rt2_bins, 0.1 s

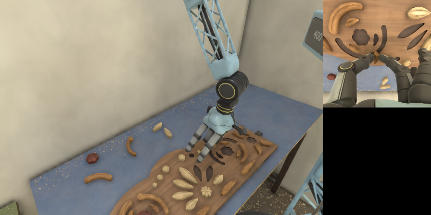R 339 -186 79, 11 -6 -99, 64 77 2, 11, tips 0 -20 176, 30 113 166, 0 14 178, -30 114 166. Base. Camera 404 424 661, 19 -80 -56, -98 -21 -4

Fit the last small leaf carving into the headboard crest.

0 124 132 125 128 128 128 255 128 128 128 128 128 128 128 128 128 128 128 128 128 128 128
